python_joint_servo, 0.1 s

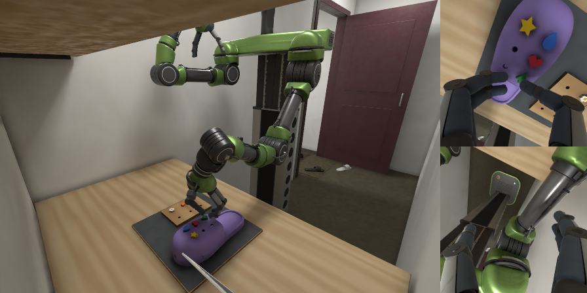R joints 9 85 125 -36 112 34, 257 -184 1458, -15 3 -99, 40 -91 -9, 126, tips 0 -75 146, 12 74 147, -12 74 147. L joints 1 35 80 30 -102 119, 668 203 948, -5 15 -99, 34 -93 -16, 17, tips 0 18 130, 12 -16 131, -12 -16 131. Torso joints 610. Base. Camera 1041 591 1364, -70 -63 -34, -67 75 -1
right.servo_j([0.149, 1.479, 2.186, -0.634, 1.955, 0.599])
right.gripper.move(0.126)
right.move_thumb(0.000, -0.075, 0.146)
right.move_index(0.012, 0.074, 0.147)
right.move_middle(-0.012, 0.074, 0.147)
left.servo_j([0.026, 0.618, 1.390, 0.522, -1.783, 2.072])
left.gripper.move(0.017)
left.move_thumb(0.000, 0.018, 0.130)
left.move_index(0.012, -0.016, 0.131)
left.move_middle(-0.012, -0.016, 0.131)
torso.move(0.610)
base.move(0.000, 0.000, 0.000)

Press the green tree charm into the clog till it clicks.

left.servo_j([0.018, 0.614, 1.363, 0.489, -1.769, 2.058])
left.move_thumb(0.000, 0.017, 0.129)
left.move_index(0.012, -0.017, 0.131)
